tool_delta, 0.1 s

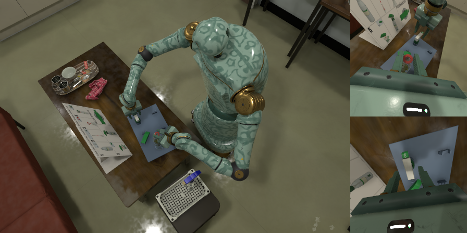R -306 1260 651, 0 100 1, 89 0 46, 50. L -146 1138 472, -69 57 44, 54 0 84, 26. Base. Camera 1866, -4 89 45, 100 4 0

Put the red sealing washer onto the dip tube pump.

R500500500 L502500508500500500498
